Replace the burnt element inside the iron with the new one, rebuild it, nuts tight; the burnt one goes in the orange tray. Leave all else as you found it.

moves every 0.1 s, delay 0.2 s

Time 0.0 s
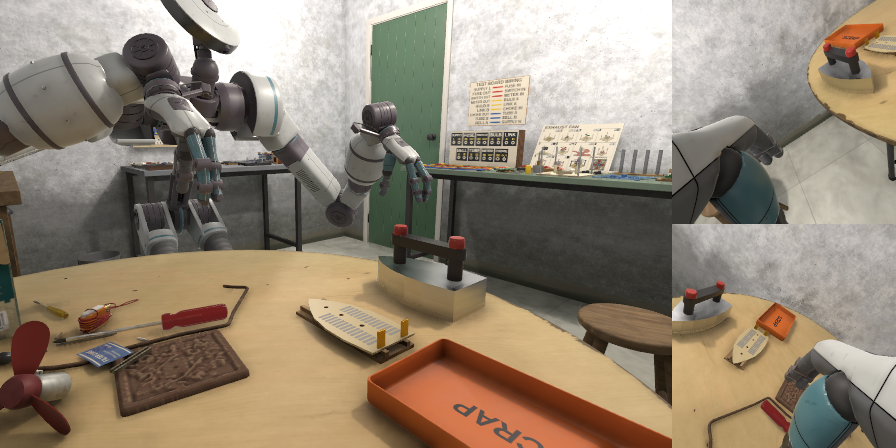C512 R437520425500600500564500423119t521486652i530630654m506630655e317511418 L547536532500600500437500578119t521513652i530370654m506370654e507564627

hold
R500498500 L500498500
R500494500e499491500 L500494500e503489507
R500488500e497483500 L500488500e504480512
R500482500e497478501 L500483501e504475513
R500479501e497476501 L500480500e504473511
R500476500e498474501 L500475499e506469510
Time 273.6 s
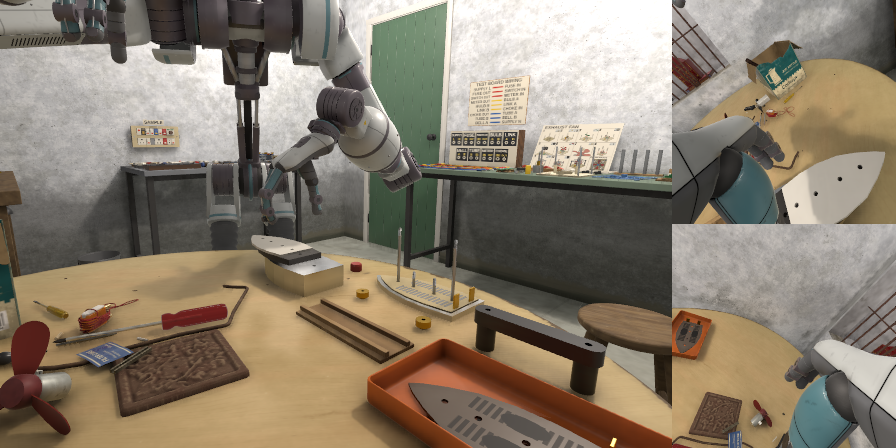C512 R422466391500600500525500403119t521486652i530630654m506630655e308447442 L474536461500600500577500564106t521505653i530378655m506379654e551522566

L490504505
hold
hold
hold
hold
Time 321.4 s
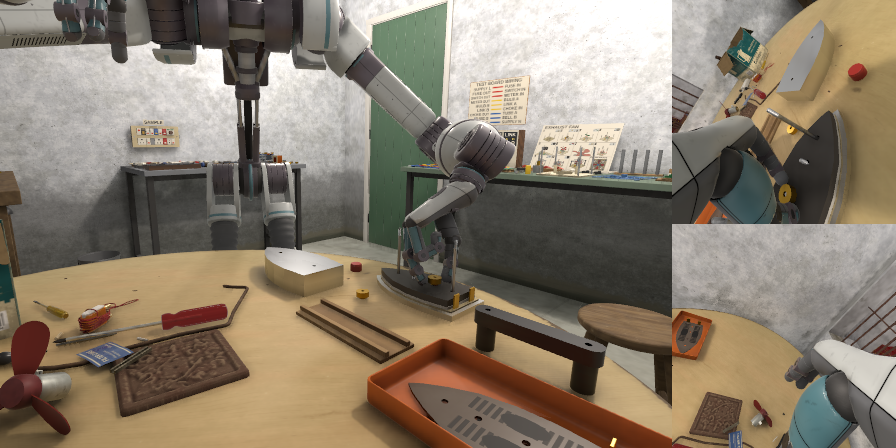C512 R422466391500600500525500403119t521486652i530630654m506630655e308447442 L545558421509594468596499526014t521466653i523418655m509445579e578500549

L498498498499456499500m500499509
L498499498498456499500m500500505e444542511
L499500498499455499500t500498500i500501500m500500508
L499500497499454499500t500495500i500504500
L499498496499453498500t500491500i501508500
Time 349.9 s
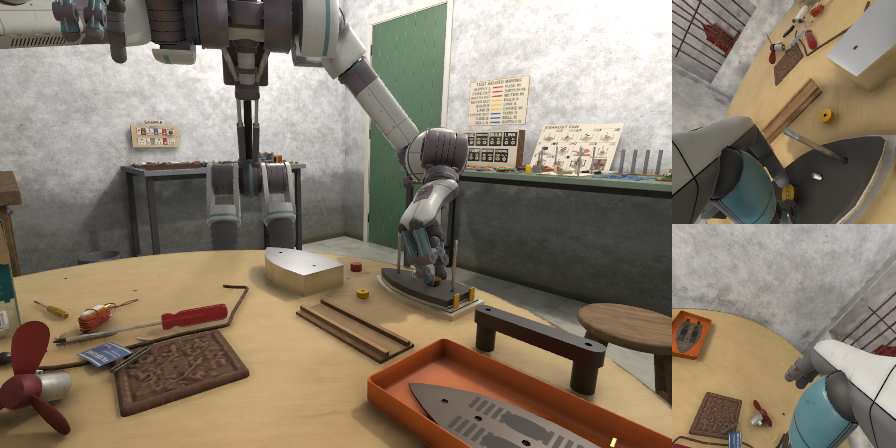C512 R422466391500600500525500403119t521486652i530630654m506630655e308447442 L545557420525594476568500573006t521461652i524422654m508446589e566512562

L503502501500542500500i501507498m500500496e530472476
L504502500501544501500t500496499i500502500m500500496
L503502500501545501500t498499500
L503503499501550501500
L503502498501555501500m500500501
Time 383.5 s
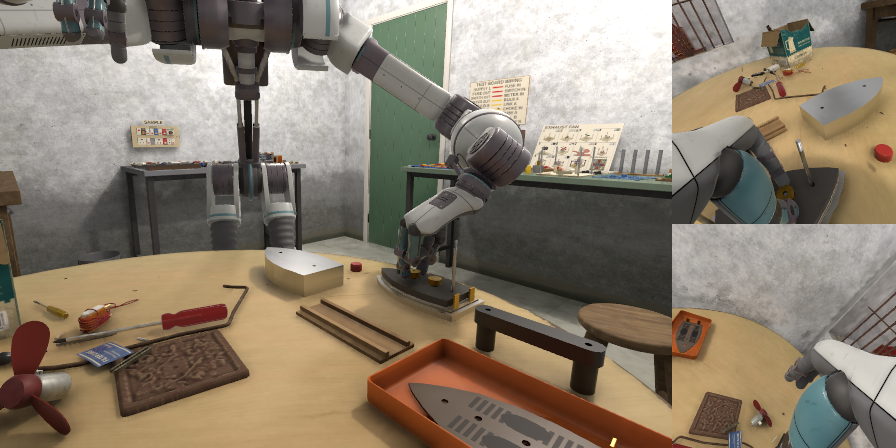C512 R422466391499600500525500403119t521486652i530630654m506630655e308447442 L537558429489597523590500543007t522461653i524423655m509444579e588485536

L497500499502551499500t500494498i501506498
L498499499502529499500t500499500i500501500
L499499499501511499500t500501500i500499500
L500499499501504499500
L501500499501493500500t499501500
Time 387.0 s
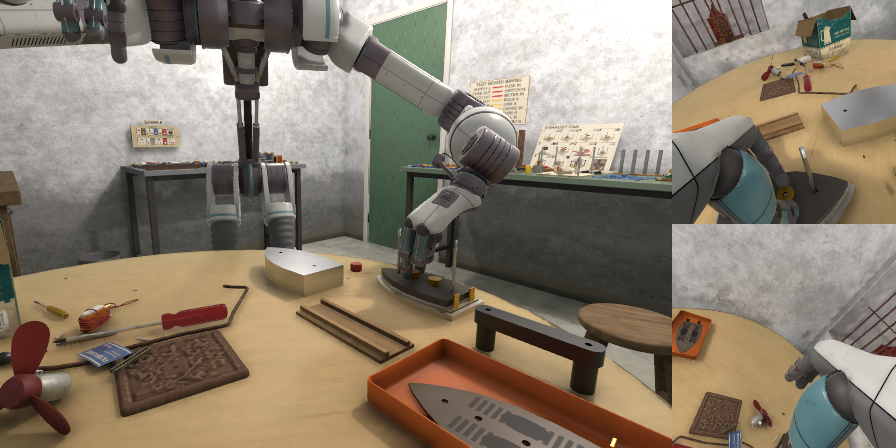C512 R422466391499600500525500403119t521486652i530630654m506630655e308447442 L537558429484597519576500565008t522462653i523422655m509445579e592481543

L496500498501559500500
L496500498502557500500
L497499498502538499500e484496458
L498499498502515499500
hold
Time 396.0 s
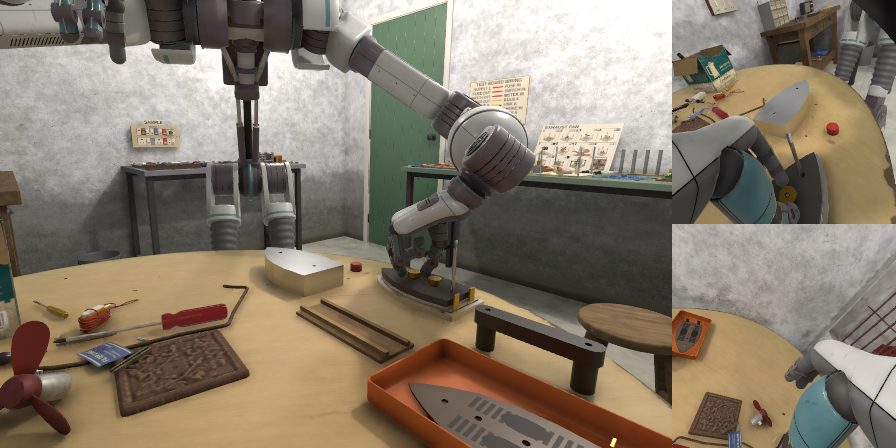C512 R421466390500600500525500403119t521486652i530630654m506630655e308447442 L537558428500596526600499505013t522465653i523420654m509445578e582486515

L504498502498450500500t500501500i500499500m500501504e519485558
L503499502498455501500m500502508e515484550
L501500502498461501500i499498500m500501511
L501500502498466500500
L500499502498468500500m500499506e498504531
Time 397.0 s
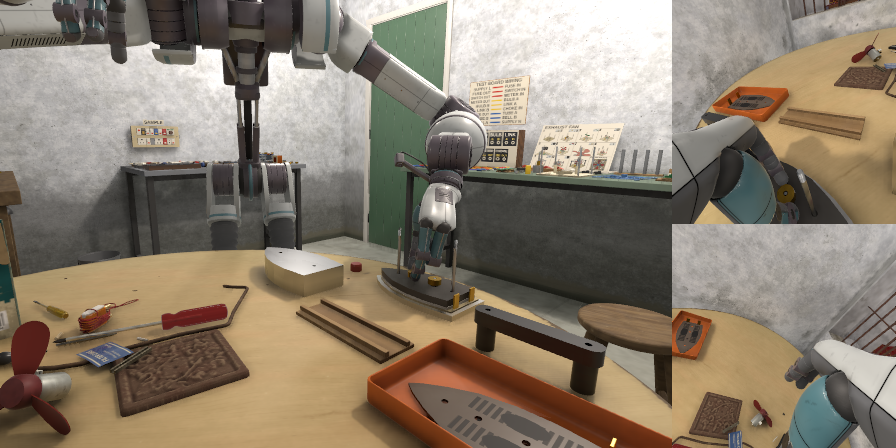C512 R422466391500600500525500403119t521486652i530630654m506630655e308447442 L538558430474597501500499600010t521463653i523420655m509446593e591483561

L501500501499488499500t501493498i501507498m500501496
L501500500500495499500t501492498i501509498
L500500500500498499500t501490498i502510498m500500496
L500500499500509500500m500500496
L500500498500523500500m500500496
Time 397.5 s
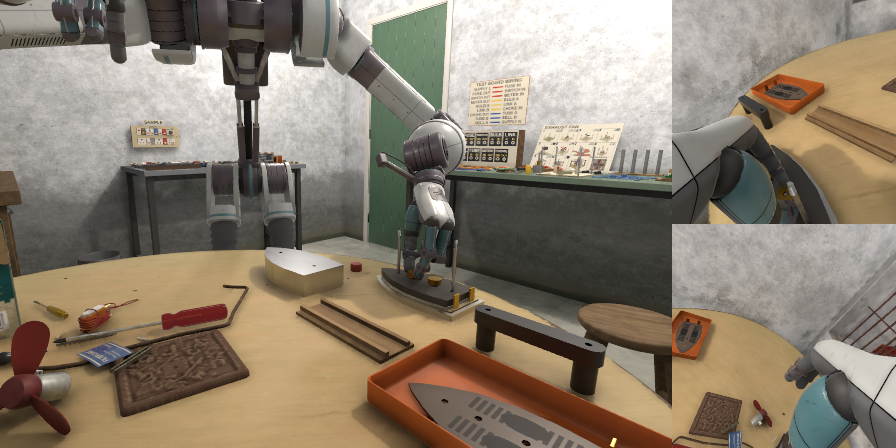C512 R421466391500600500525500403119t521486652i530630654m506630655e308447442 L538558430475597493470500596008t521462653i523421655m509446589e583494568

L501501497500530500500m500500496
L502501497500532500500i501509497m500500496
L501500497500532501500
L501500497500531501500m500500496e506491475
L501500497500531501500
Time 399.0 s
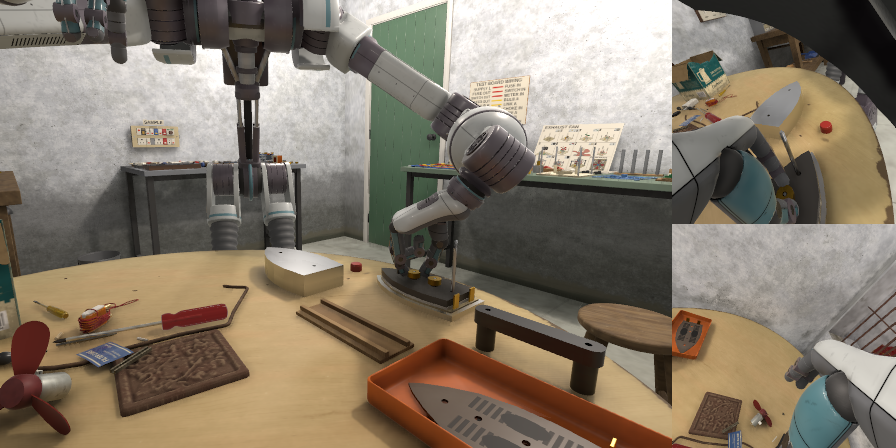C512 R422466391499600500525500403119t521486652i530630654m506630655e308447442 L537558429505597524598500478008t523461653i524423654m509444578e581486515

hold
hold
L499500499500501500500t499495499i500504499
L499500500500503500500t501500500i500501500
L499500500500503500500t500501500i500499500
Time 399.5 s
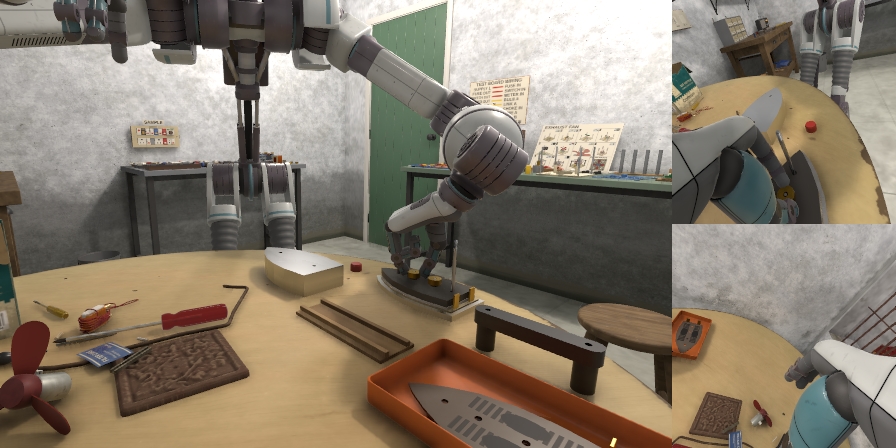C512 R422466391500600500525500403119t521486652i530630654m506630655e308447442 L537558429508597524594500467008t522461653i524423654m509444578e579485508

L499500499500499500500
L501501499500477500500t499500500i500499500
L503501500500454500500t500501500i500498500
L505501502500443500500t500502500i500497500
L505499503499441500500t501502499e524493567
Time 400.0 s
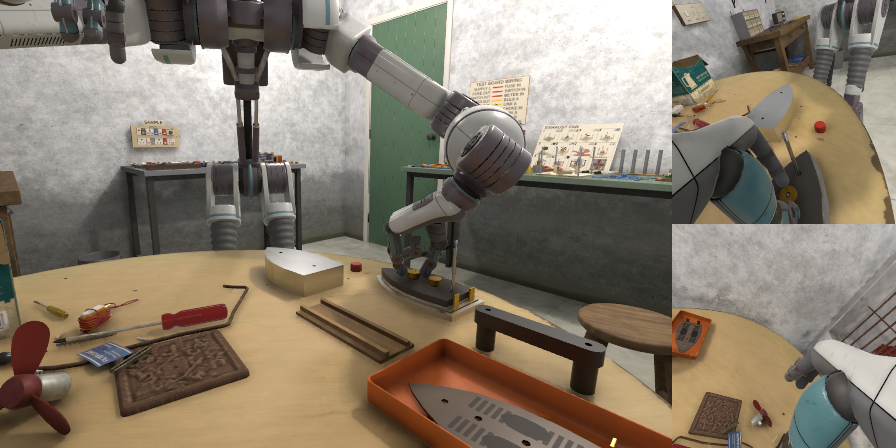C512 R421466391500600500525500403119t521486652i530630654m506630655e308447442 L537558428504597526599499487011t522464653i524421654m509444578e580486511

L504499502499446500500e522488564
L503499502498451501500t500502500i500499500m500501506e518486557
L502500502498456501500i499498500m500501507
L502499502498463500500t499501500m500500507
L501500503498468500500t499500500m499500507
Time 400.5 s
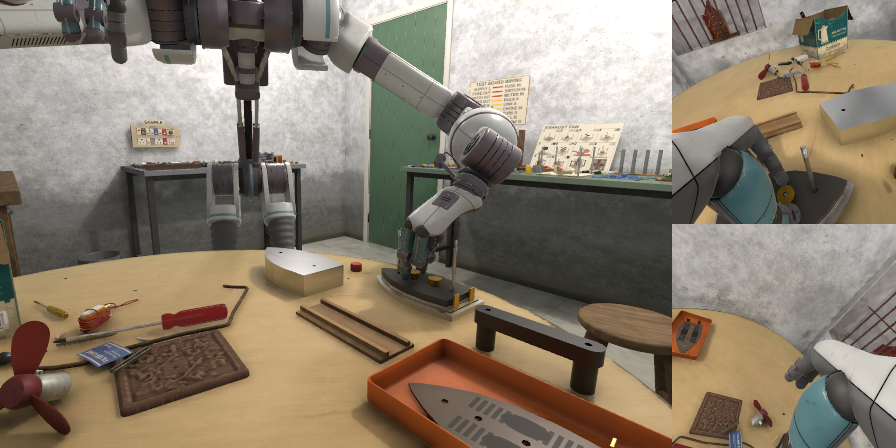C512 R422466391500600500525500403119t521486652i530630654m506630655e308447442 L538558429481596519565498576015t522467653i523418654m509445581e591483541

L500500503498469500500t499500500m500500503
L500500503499470500500t499497500i500502500m500501507
L499499502499470500500t500493500i501506500
L499500502499470500500t500490500i501509500
L499500502499470500500t500499500i500501500m500500501
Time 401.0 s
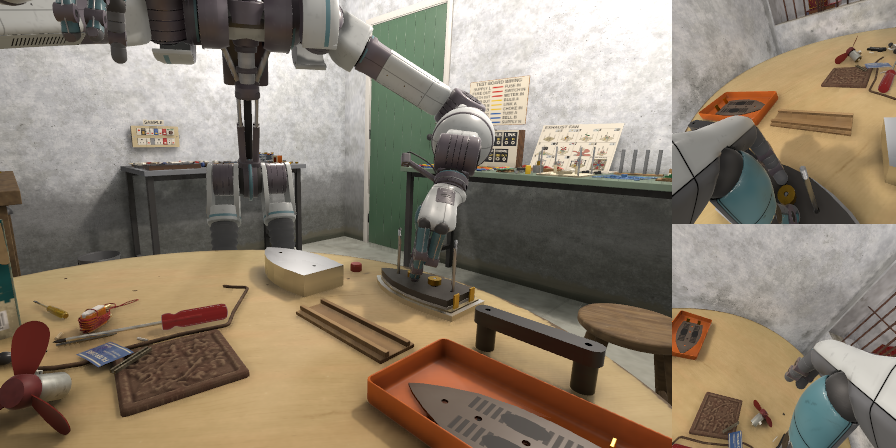C512 R422466391500600500525500403119t521486652i530630654m506630655e308447442 L538558430474597504511499599014t521466653i523417655m509446591e594479557

L500500502499476499500t501497499i500503499m500500497
L500501501499487499500t502493497i501507497m500501496
L500500500500495499500t501492498m500501496
L500501500500498499500t500491498i501509498m500500496
L500501499500507500500i501508498m500500496
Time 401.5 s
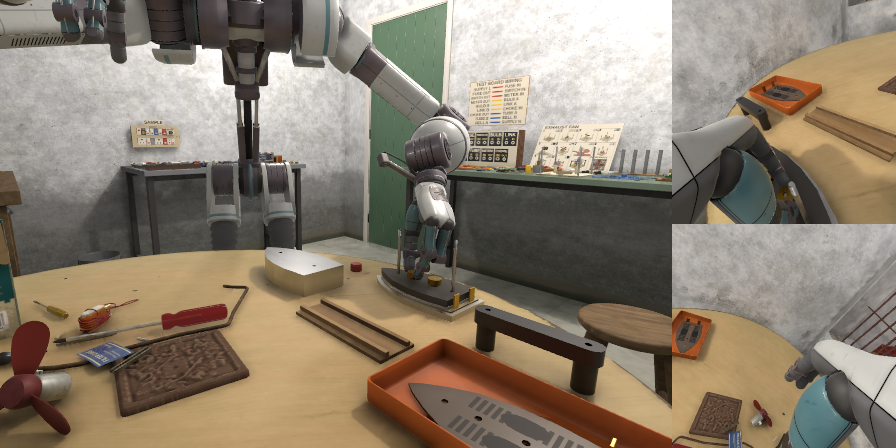C512 R421466391500600500525500403119t521486652i530630654m506630655e308447442 L538558430474596493472500596007t522461652i523422654m509446590e586489566

L500500499500520500500m500500496
L501501498500528500500t501492498m500500496
L501501497500531500500m500500496
L501501497500531500500i501508498m500500496
L501501497500530501500e506491476
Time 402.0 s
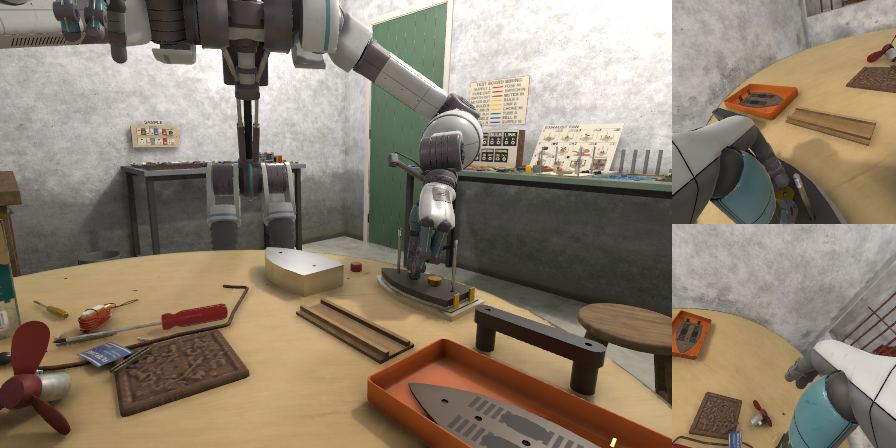C512 R422466391499600500525500403119t521486652i530630654m506630655e308447442 L538558430475597501501500600006t521461653i524423654m509446584e592482562

L500501497501530501500t500491498m500499497
L500501498501531501500
L499501497500536501500
L498501497500541501500
L498501497501546500500
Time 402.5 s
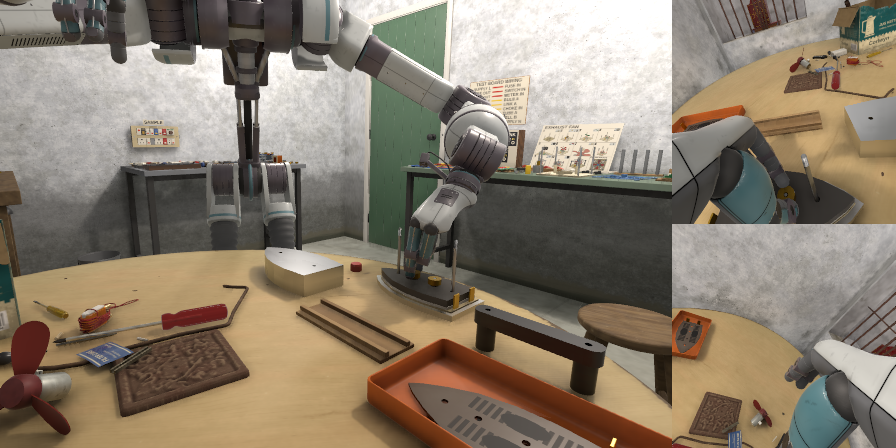C512 R422466391500600500525500403119t521486652i530630654m506630655e308447442 L538557429479597515556500583006t522461653i524422654m509445579e594477549

L496502497501552500500
L496502498501557500500
L495501499501560500500e475503432
L495501499502553500500t500494499i501505499m500499500e478498442
L497501499502532499500t500499500i500501500m500499500
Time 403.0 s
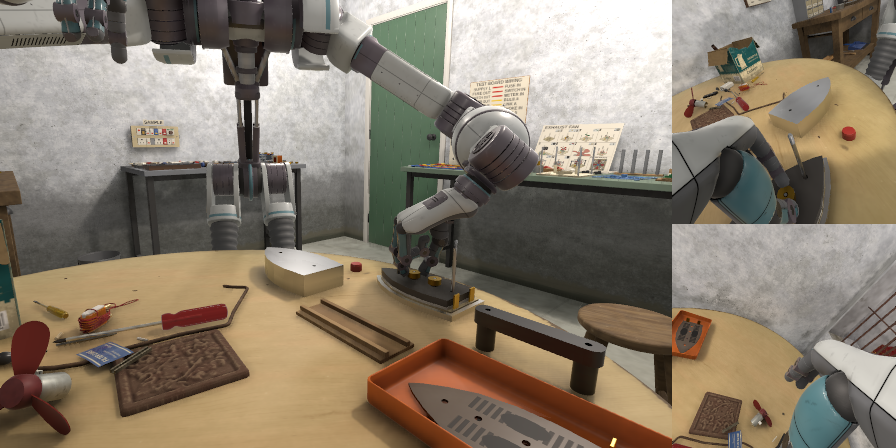C512 R422466391499600500525500403119t521486652i530630654m506630655e308447442 L537558429499597524600500504007t522461653i524423654m509445579e585484523

L499501500501513499500t499500500i500499500m500501500
L499501500501504500500t499500500m500501500
L500501500501495500500t499501500i500499500
L502501499500472500500i500499500
L504501500500451500500t499502499i499497500
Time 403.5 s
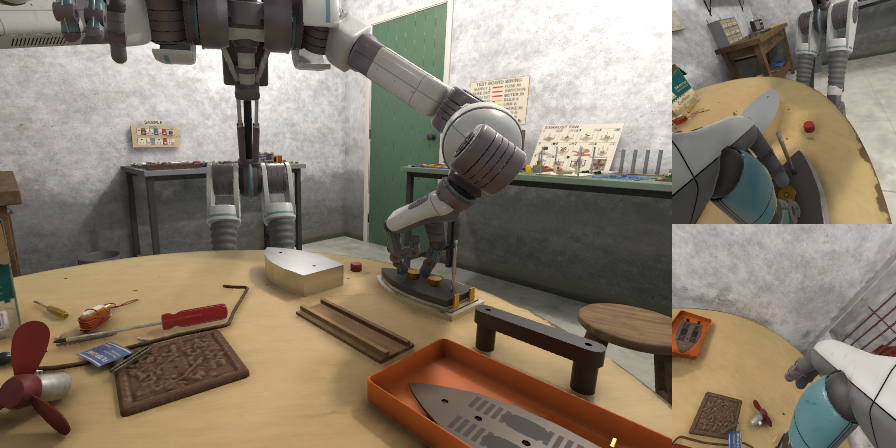C512 R422466391500600500525500403119t521486652i530630654m506630655e308447442 L537557429509597524594500465009t523463654i524422654m509445579e579484507

L505500502500442500500t499502499e524497562
L505499502499442500500t500502499i500499500e524491566
L504498502498447501500e521488562
L503499503498452501500t500502500i500499500m500500506e518485556
L502500502498458500500i500498501m500500507
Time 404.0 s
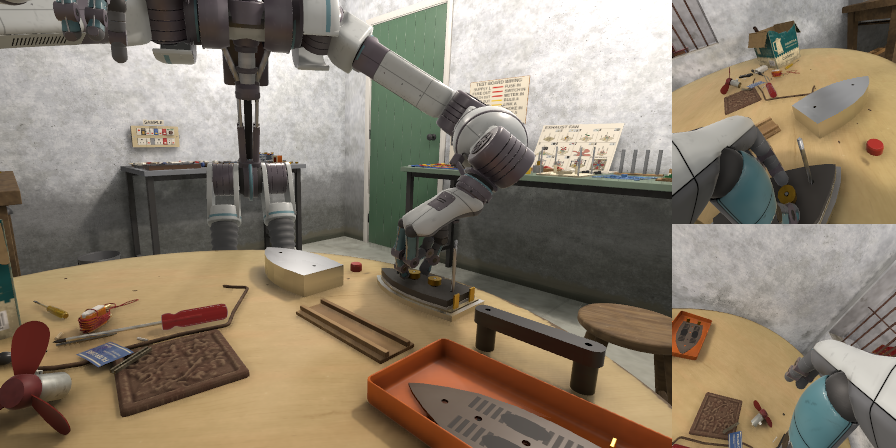C512 R422466391500600500525500403119t521486652i530630654m506630655e308447442 L538558429488596524585498552013t522466653i523419654m509445579e588483530

L501499502498464500500m499499509
L500500503498468501500i500498500m499500507e502499533
L500500503498470500500i500501500m500500507e496507531
L500500503499470500500t499497501i500505500
L500498502499470500500t499493500i500507500m500500502
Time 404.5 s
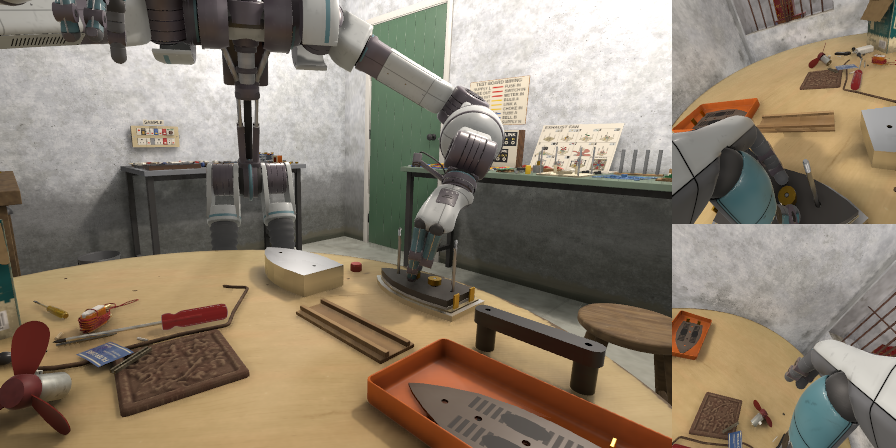C512 R422466391500600500525500403119t521486652i530630654m506630655e308447442 L538558429475596509531499595016t522467653i523417655m508446590e594478552

L499501503499470500500t499490500
L499500502499470499500t500496500i500501500
L500500501500479499500t501501500i500503499
L500500500500491499500t502497499i501507498m500500499
Lt502493498i502511497m500501496
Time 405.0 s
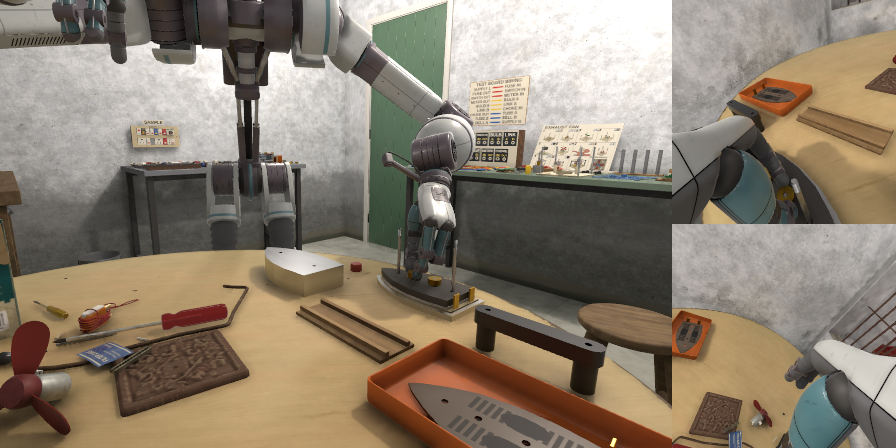C512 R422466391500600500525500403119t521486652i530630654m506630655e308447442 L538558430474596495478499597009t520462653i523421655m508446593e588487565

L500501500t501495499i501507499
Lt501496499i501504499m500500496
Li500504499m500500496
L500501500500505500500m500500496
L500501499500517500500m500500496
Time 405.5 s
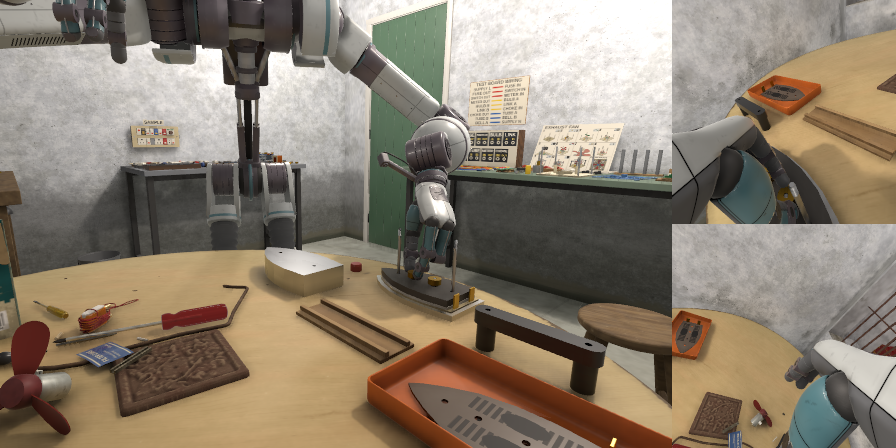C512 R422466391500600500525500403119t521486652i530630654m506630655e308447442 L538557430475597494474500597008t521463653i524423655m509446588e586490566

L500501498500526500500
L501500498500529500500i501506498m500499497
L501500498500530500500t500495498i501507498m500499497
L501500498500531501500t499494498i501508498m500499497
L500500498500531501500t499493498m500499497
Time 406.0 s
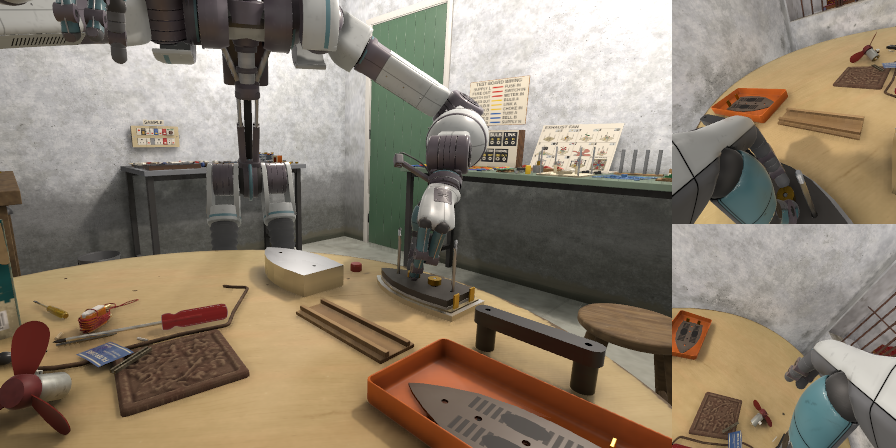C512 R422466391499600500525500403119t521486652i530630654m506630655e308447442 L538558429475597503512500599008t522462653i523423655m509445583e593480559

L500499498500531501500t499492498i501510497
L499500498501534501500
L498500498501539501500t499492498m500500499
L497500498501543501500
L497500498501550500500
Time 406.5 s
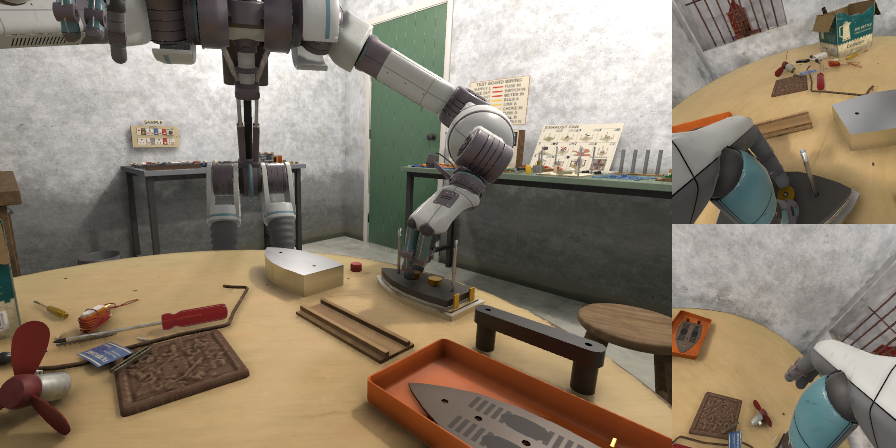C512 R422466391499600500525500403119t521486652i530630654m506630655e308447442 L538558429481597517567500574007t522461652i524423655m509444579e594478546

L496500499501556500500
L495500499501558500500
L496500500501555499500t500494498i501507498
L497499500502536499500t500498500i501502500
L498499500502515499500t499500500i500499500
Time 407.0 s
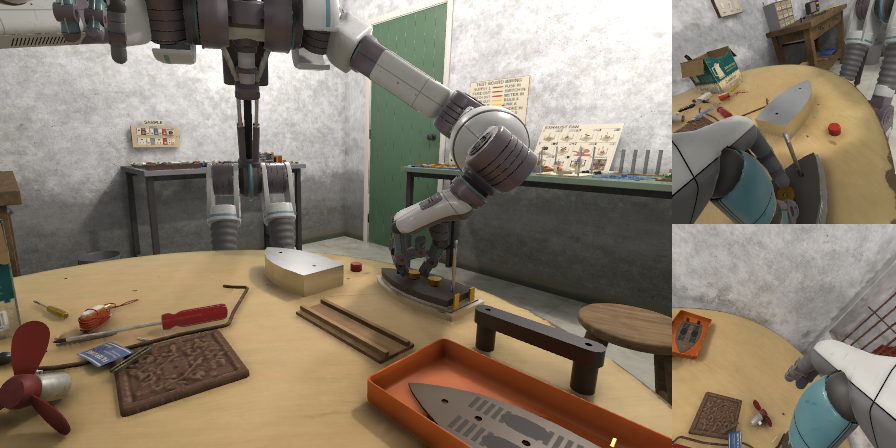C512 R422466391499600500525500403119t521486652i530630654m506630655e308447442 L537558429502597524599501487008t522462653i524424654m509444579e583485517

L500500500501505499500t498500500
L501500500500499500500i499499500
L501501499500477500500t499501500i500499500e510499520
L503501499500454500500t499503500i499497500
L505500501500443500500
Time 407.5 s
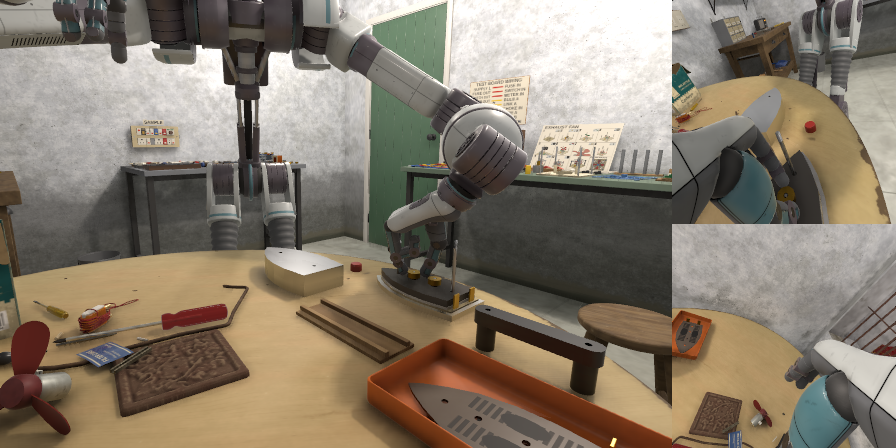C512 R422466391500600500525500403119t521486652i530630654m506630655e308447442 L537557429507597524595500470011t522464653i523421655m509444579e579485508

L505499502499441500500t499501500i500501500m500501514e524493567
L505499502498446501500i501504500e522488564
L504499502498451501500e518485557
L502499502498461501500t500499500i500501500e513487543
L501499501498479501500t501496500i500503499m500500499
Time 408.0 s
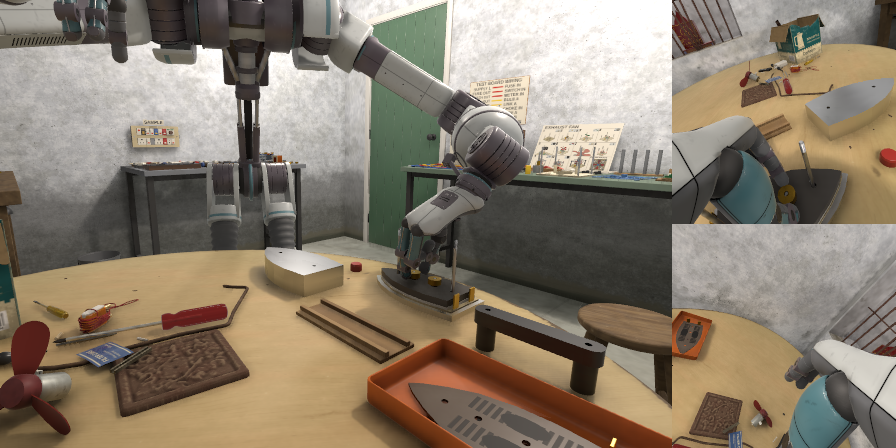C512 R422466391500600500525500403119t521486652i530630654m506630655e308447442 L538558429484597521577499564012t521466653i524421655m509446591e590482536

L500501501499492501500t501492499i501507498m500501496
L501500500499497500500t501490498i501509497
L500500500499506500500t501495499i501505499m500500496
L499500499500524500500t500494499i500507499m500500496
L498501498501539500500i501508498m500500496
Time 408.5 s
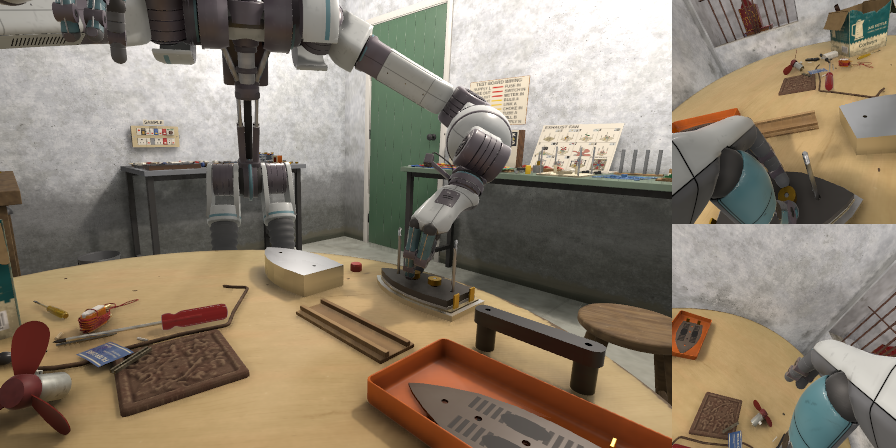C512 R422466391500600500525500403119t521486652i530630654m506630655e308447442 L538558429479597514556500583008t522462653i524422654m509446589e594478547

L497501497501548500500t500495499i501509498m500500496
L496501498501555500500t500494498i502510497m500500496
L495501499501559500500t498493498m500500496e477504432
L495501500501559499500t497494498i501509498e476499434
L498500500501543499500t498496499i500503499m500499500e482498454
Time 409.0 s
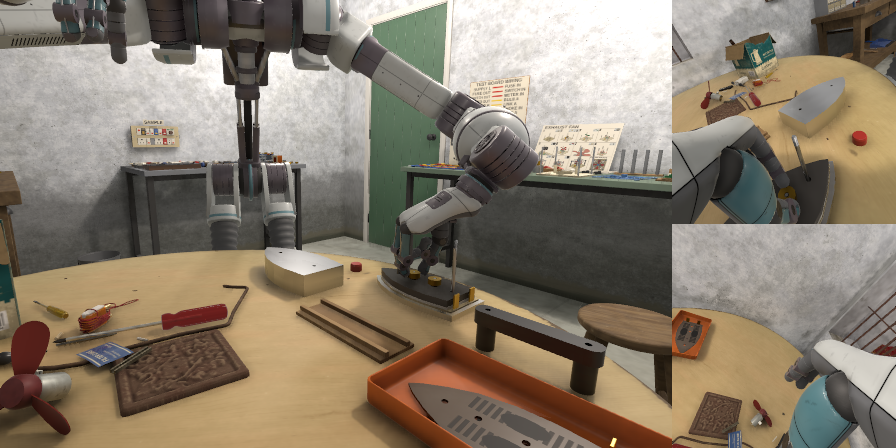C512 R422466391499600500525500403119t521486652i530630654m506630655e308447442 L537557429495597524599501516007t525462653i524423654m509446583e587484526

L499501499502521499500t499499500i499499500m500500502
L500501500502507499500t500501500i500498500
L500501500501503499500i500498500
Lt500501500m500500501
L500501500500501500500t500502500i500498500
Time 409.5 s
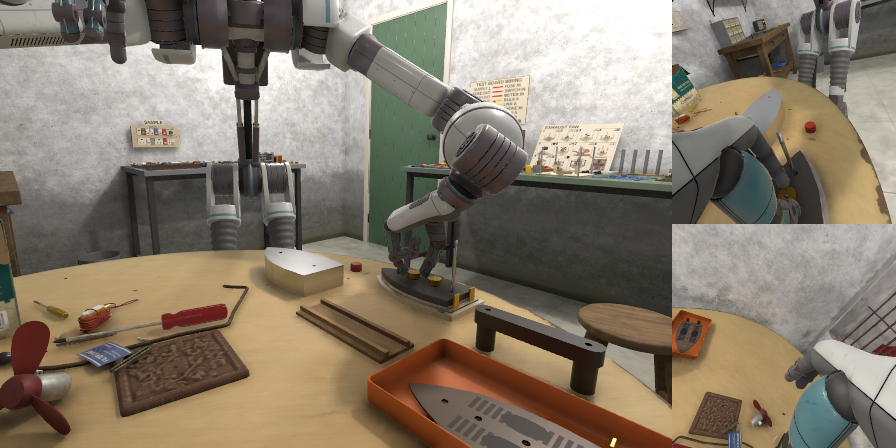C512 R422466391500600500525500403119t521486652i530630654m506630655e308447442 L537557429509597524594500465008t524463653i523422654m509446583e579484507

L500500500t500504500i499496500
hold
Lt499501500i499498500m500500503
L501497500500495500500t498503500i499496500m500499504
L501492500500488500500t498507500i499493500m500499505
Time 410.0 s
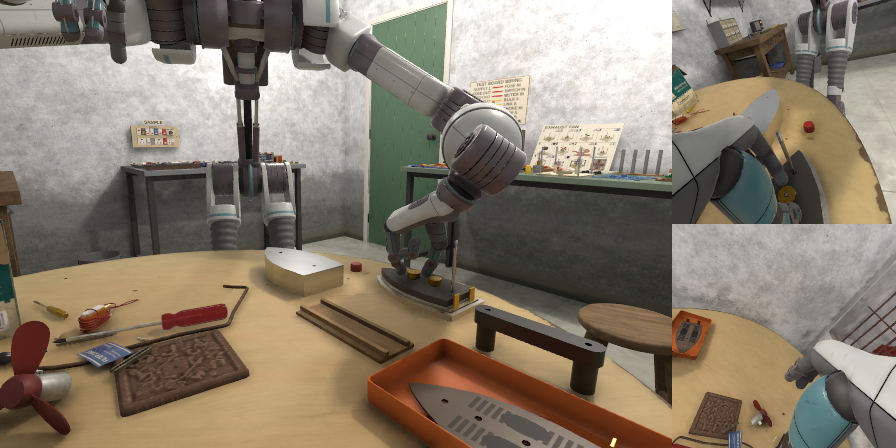C512 R422466391500600500525500403119t521486652i530630654m506630655e308447442 L537557429509597524593500464014t524466653i523418654m509446584e579484507

L501481500500480500500t499510500i499491500m500499504
L501469500500473500500t499512500i499490500
L503459500500469500500t499510500i499491500m500500503
L503455500500468500500m500501503e525481536
L502461500500473501500e521481531
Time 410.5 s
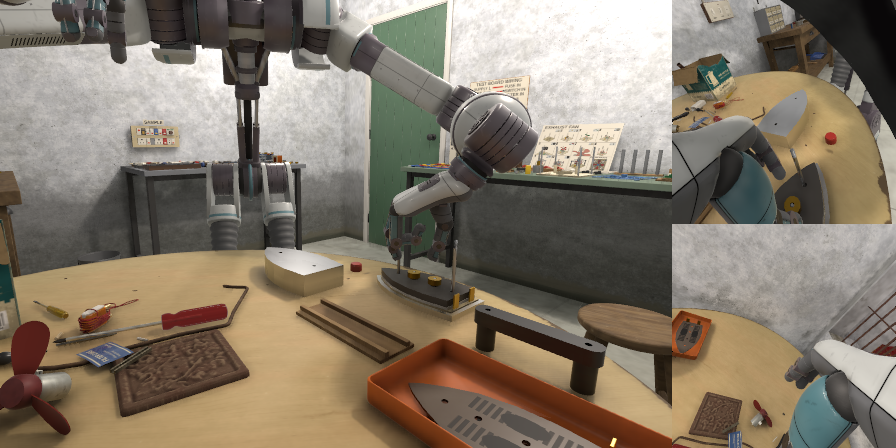C512 R422466391500600500525500403119t521486652i530630654m506630655e308447442 L537547429501597526600499497031t522477653i522407655m509445590e584482515

L501472501500481501500
L501484500500489501500i500499500
L500495500
hold
hold
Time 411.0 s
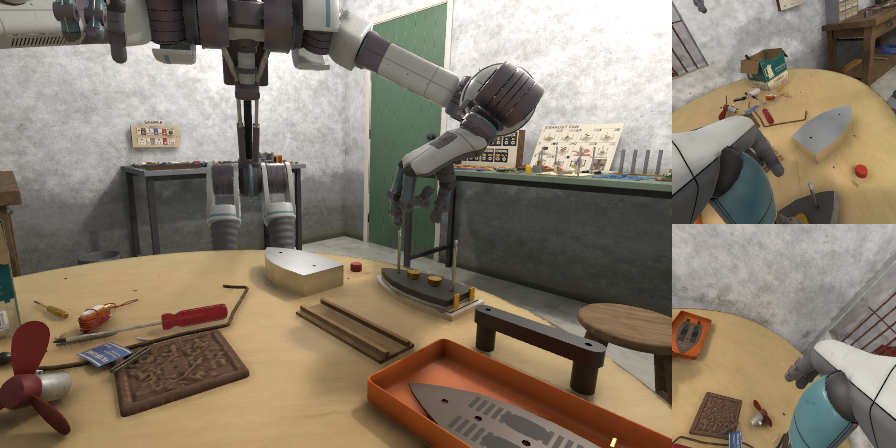C512 R422466391500600500525500403119t521486652i530630654m506630655e308447442 L537532429492596525594499533038t521482653i521402655m509446592e593474528

hold
hold
hold
L501501500
hold
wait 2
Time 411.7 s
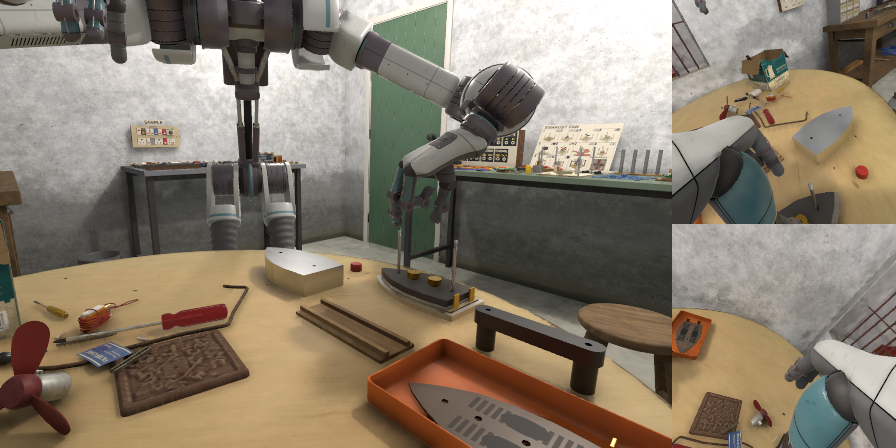C512 R422466391500600500525500403119t521486652i530630654m506630655e308447442 L537532429492596525595500533038t521482653i521402655m509446592e593474528

L491499503499498499500t500502500i500498500
L481499507497496499500t500506500i500494500
L469499512496495498500t500509500i500491500
L461498514495494497500t500511500i500489500
L455498516495492497500t500512500i500489500
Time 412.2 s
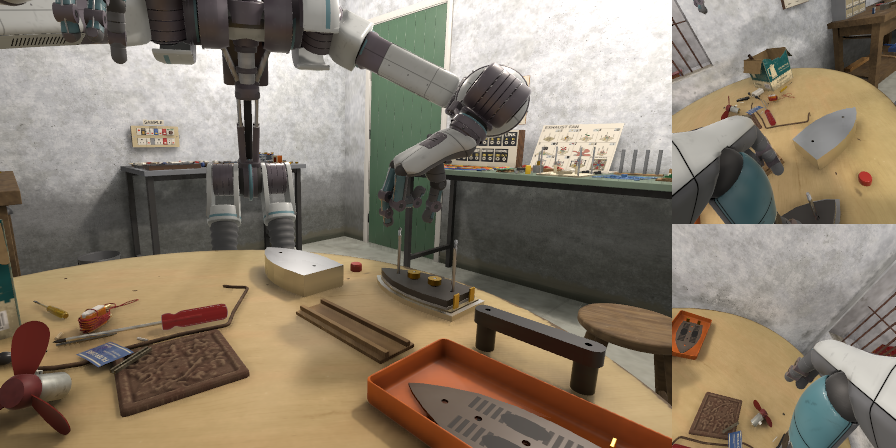C512 R422466391500600500525500403119t521486652i530630654m506630655e308447442 L532532431492597522593499536043t521485653i521398655m509446592e594474531

L453497517494491498500t500512500i500489500
L452498518494492498500t500512500i500489500
L452498518494492498500t500509500i500491500
L451498518494492498500
L451499518495492498500
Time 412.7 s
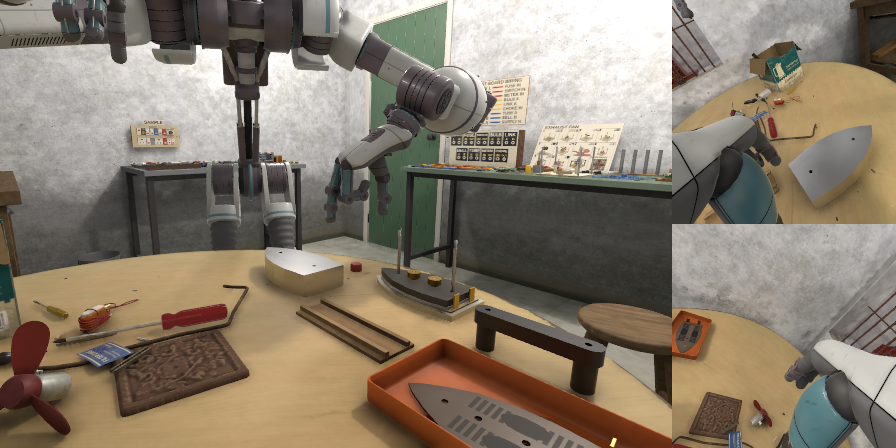C512 R422466391500600500525500403119t521486652i530630654m506630655e308447442 L508531440496599512587498550071t521504653i521380655m509446592e594475538

L453501517495492497500
L456506516495492497500
L466519513496494498500e485523503
L479531508497497499500
L491530504
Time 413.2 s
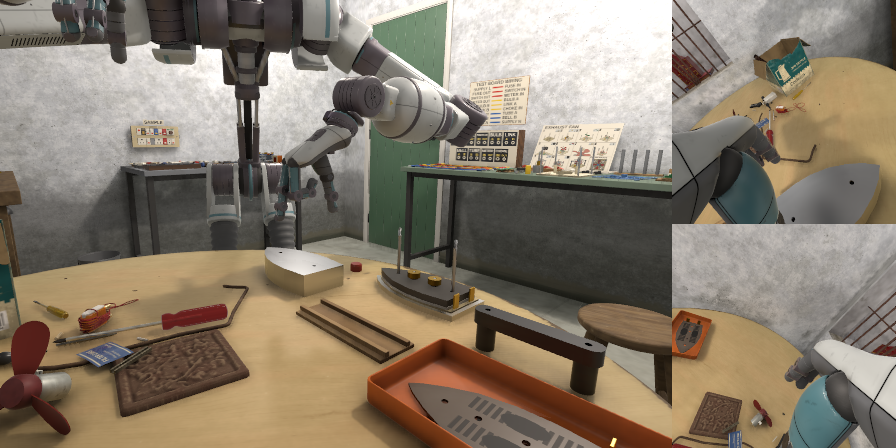C512 R422466391500600500525500403119t521486652i530630654m506630655e308447442 L483533448500600502578499563075t521507653i521377655m509446592e589485539

L498522501
L501511500
hold
hold
hold
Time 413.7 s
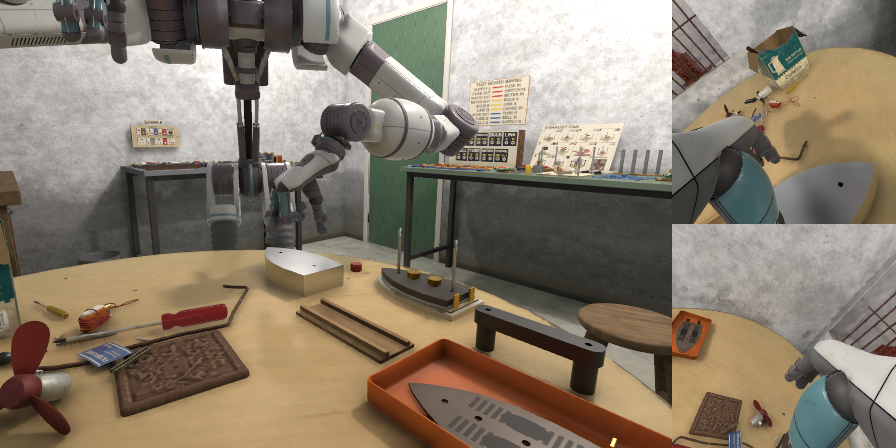C512 R422466391500600500525500403119t521486652i530630654m506630655e308447442 L479544450500600500577500564075t521507653i521377655m509446592e584492542

Li501500500m499500501
Lt500502500i503498500m499499514
Lt500504499i506495499m498482542
Lt501506499i507494499m498455556
Li506496499m498429545
Lm499449521
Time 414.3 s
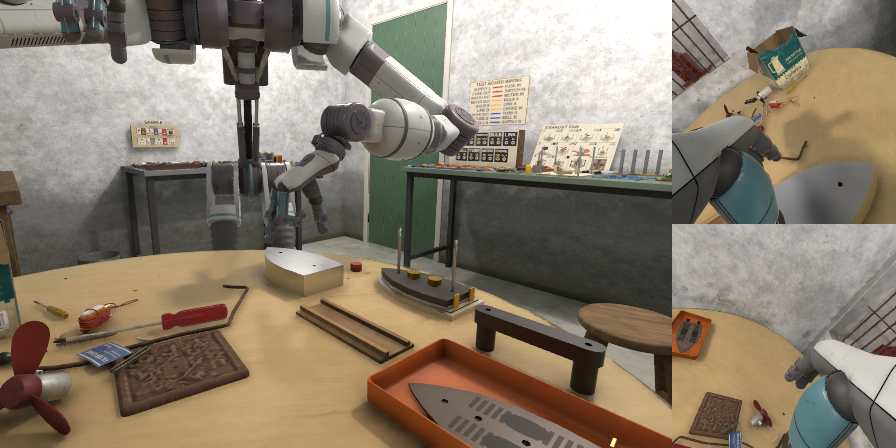C512 R422466391500600500525500403119t521486652i530630654m506630655e308447442 L479544450500600500577500564082t521509653i525374655m507439622e584492542

Lt500501500m500469503
Lm500486499
hold
L500505500t500499500i500497499m500496500
L500512500
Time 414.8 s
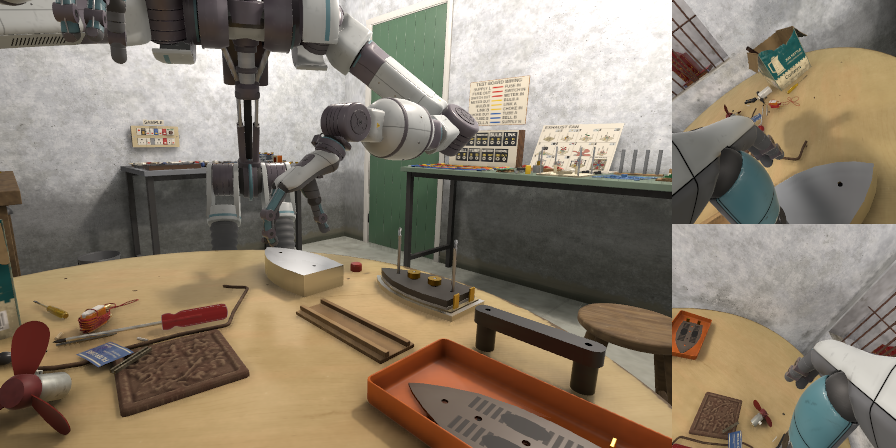C512 R422466391500600500525500403119t521486652i530630654m506630655e308447442 L479544450500600500577500564119t522514652i530374655m506372654e584492542

L501521500
L501528500
L500528499t500492501i500502500m500504500
L500522500t500490501i500504500m500505500
L500513500i500503500m500505500
